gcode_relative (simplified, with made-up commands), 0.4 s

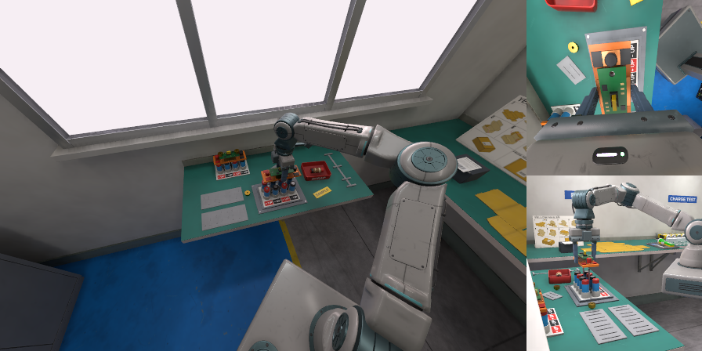R 440 386 139, -1 1 -100, -70 -72 0, 58. Base. Head 32 50. Camera -11 192 693, 55 34 -76, 53 -85 0

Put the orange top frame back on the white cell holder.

G91 G1 X-2.7 Y2.1 Z-2.8 A0.3 B0.1 C0.4 S48.0
